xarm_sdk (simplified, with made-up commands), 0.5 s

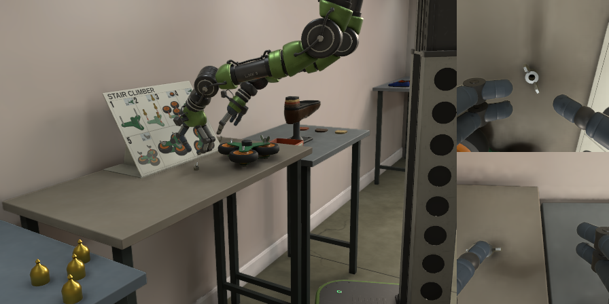R 603 -287 55, 47 -38 -80, -37 -91 21, 90, tips 0 -54 145, 12 53 146, -12 53 147. L 602 158 54, 0 1 -100, 89 -45 0, 36, tips 0 27 130, 12 -26 131, -12 -26 131. Base. Camera 179 1483 398, 23 -94 -24, -97 -22 -4
right.set_servo_cartesian([603.1, -286.5, 55.2, 165.1, -34.5, -13.6])
right.set_gripper_position(604)
right.move_thumb(0.0, -54.1, 145.3)
right.move_index(11.5, 52.5, 146.3)
right.move_middle(-11.5, 52.8, 146.8)
left.set_servo_cartesian([601.6, 157.9, 54.3, -179.8, -0.2, 63.1])
left.set_gripper_position(245)
left.move_thumb(0.0, 27.3, 129.5)
left.move_index(11.5, -26.5, 130.6)
left.move_middle(-11.5, -25.8, 130.8)
base.move(0.0, 0.0, 0.0)

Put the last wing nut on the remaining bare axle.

right.set_servo_cartesian([609.9, -274.4, 63.0, 173.9, -27.2, -34.9])
right.set_gripper_position(606)
right.move_thumb(0.0, -53.7, 145.3)
right.move_index(11.5, 52.5, 146.6)
right.move_middle(-11.5, 52.7, 146.9)
left.set_servo_cartesian([601.7, 157.9, 54.2, -179.8, -0.2, 63.1])
left.move_thumb(0.0, 26.6, 130.1)
left.move_index(11.5, -25.9, 130.7)
left.move_middle(-11.5, -25.3, 130.2)
base.move(-0.1, 0.0, 0.0)
